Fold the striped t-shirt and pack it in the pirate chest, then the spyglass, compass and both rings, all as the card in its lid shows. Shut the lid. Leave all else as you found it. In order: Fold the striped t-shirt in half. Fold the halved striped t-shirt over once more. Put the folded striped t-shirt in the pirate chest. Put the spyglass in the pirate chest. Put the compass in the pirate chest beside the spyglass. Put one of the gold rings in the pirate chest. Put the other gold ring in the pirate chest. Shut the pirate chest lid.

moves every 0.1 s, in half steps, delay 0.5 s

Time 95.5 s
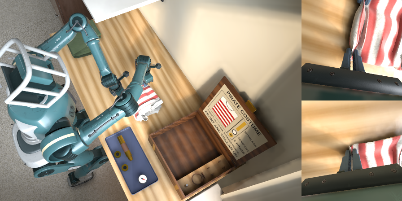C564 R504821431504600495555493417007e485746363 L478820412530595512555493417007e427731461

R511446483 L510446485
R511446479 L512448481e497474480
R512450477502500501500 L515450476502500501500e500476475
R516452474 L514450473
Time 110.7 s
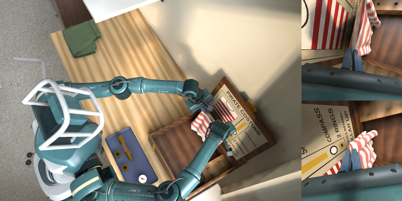C564 R594770339537591520421542457005e526725269 L578770368550586492420542457005e478741380

R473524483501500503500 L470522484
R472524485 L470524484499500502500
R471526487498500504500 L472524485
R474526486e499516477 L474526486498502504500
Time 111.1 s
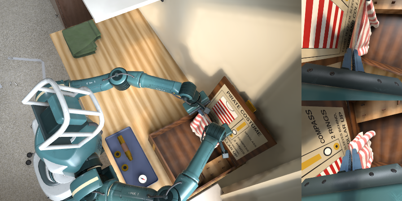C564 R589772337538590520421543457005e525725264 L574772365550586492421542456005e477739393

R474528486 L473526488
R474528486499500502500 L474528486498500504500
R474526486498500504500 L474528486
R474526486 L474528486499500502500
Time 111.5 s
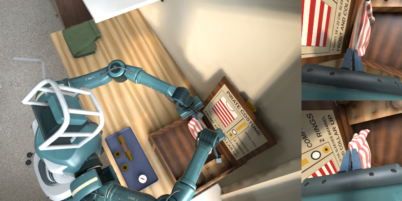C564 R583777333537591521420542457005e524726257 L568777362550586492420542456005e475738401

R474528486499502502500 L474526486499500502500
R474528486499500502500 L474526486
R474528486498500504500e499518481 L474526486498500504500
R474528486e501528480 L474528486
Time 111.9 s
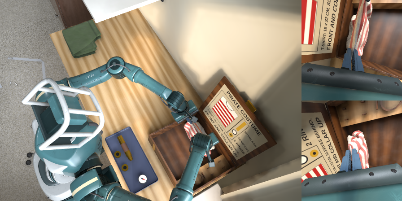C564 R577783330536591520420541456005e523729252 L562783359548587491420540456005e473739405

R475528487499500502500 L474528486
R475526487499500502500 L474526486501502503500
R474526486498500504500 L474526486
R474528486 L474528486498500504500
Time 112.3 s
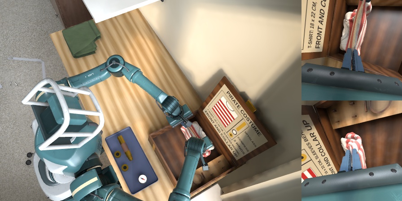C564 R572789327534592519419539456005e523731248 L557789356547588490419539455005e472740408

R474528486499500502500 L474528486
R474528486499500502500 L474526489
R474528486 L474526486
R475526487499500502500e498528483 L475526487499502502500
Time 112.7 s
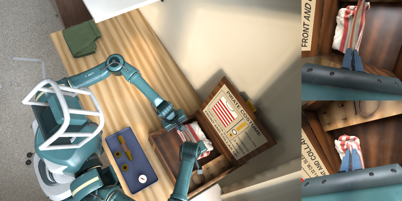C564 R566794324533593518419537456005e522736244 L551795353546588490419537455005e472741410

R479522489 L479522489
R484516492499500502500 L486516492499500502500
L491508495
R498502499
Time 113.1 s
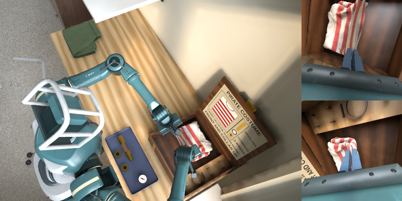C564 R561800321531593517418536455005e521738240 L545800350545589489418536455005e472742412

hold
hold
hold
hold
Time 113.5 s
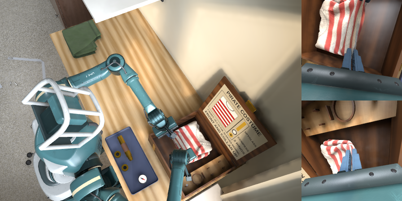C564 R556805319530594517418535455005e520743237 L541805347544589488418535455005e472744412

hold
Re497480505
Re494462511
Re492456511
Re492456514 Le497492496
Re491454518
R500498500e490452519
